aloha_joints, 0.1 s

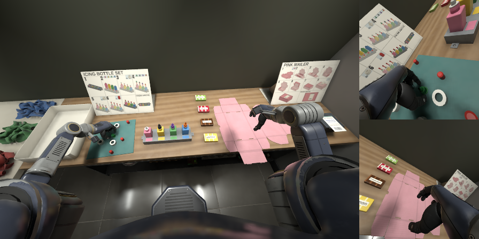R joints 97 50 -77 116 43 -81 19, 410 -401 217, 0 0 -100, 97 -26 0, 68, tips 15 5 125, 24 88 125, 6 89 125, -10 41 66, -21 39 60. L joints 78 53 -90 67 84 -50 -52, 494 397 33, 0 0 -100, -86 52 0, 18, tips 15 -24 124, 15 -70 126, 6 -43 74, -10 -40 66, -22 -39 59. Torso joints 720. Base. Camera 104 -5 710, 57 -4 -82, -7 -100 0
[1.364, 0.923, -1.565, 1.170, 1.469, -0.870, -0.908, 0.19, 0.015, -0.024, 0.124, 0.015, -0.070, 0.126, 0.006, -0.043, 0.074, -0.010, -0.040, 0.066, -0.022, -0.039, 0.059, 1.695, 0.865, -1.345, 2.030, 0.749, -1.414, 0.333, 0.71, 0.015, 0.005, 0.125, 0.024, 0.088, 0.125, 0.006, 0.089, 0.125, -0.010, 0.041, 0.066, -0.021, 0.039, 0.060, 0.720, 0.000, 0.000, 0.000]

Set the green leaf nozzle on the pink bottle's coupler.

[1.355, 0.904, -1.563, 1.144, 1.467, -0.856, -0.932, 0.18, 0.015, -0.024, 0.124, 0.015, -0.069, 0.125, 0.006, -0.043, 0.074, -0.010, -0.040, 0.065, -0.021, -0.039, 0.059, 1.695, 0.865, -1.345, 2.030, 0.749, -1.414, 0.333, 0.71, 0.015, 0.006, 0.124, 0.024, 0.089, 0.125, 0.006, 0.089, 0.125, -0.010, 0.041, 0.066, -0.021, 0.039, 0.060, 0.720, 0.000, 0.000, 0.000]
